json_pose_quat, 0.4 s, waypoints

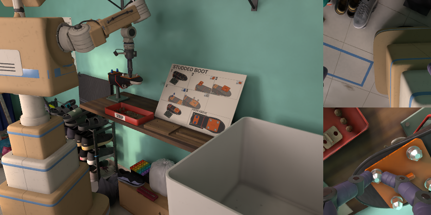R 413 -325 940, 0 0 -100, 88 47 0, 8, tips 0 -13 145, 0 12 146. L 272 218 727, 0 0 -100, 0 -100 0, 126, tips 0 75 146, 0 -74 147. Base. Camera -911 -860 1269, 91 24 -35, 25 -97 0
{"right": {"position": [0.413, -0.325, 0.940], "rotation": [0.001, -0.514, -0.858, -0.001], "gripper": 0.008, "thumb": [0.000, -0.013, 0.145], "index": [0.000, 0.012, 0.146]}, "left": {"position": [0.272, 0.218, 0.727], "rotation": [0.001, -1.000, 0.000, 0.001], "gripper": 0.126, "thumb": [0.000, 0.075, 0.146], "index": [0.000, -0.074, 0.147]}, "base": [0.000, 0.000, 0.000]}

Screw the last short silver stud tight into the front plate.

{"right": {"position": [0.412, -0.325, 0.941], "rotation": [0.001, -0.512, -0.859, -0.001], "gripper": 0.017, "thumb": [0.000, -0.018, 0.146], "index": [0.000, 0.015, 0.146]}, "left": {"rotation": [0.000, -1.000, 0.000, 0.000]}, "base": [0.000, 0.001, 0.001]}
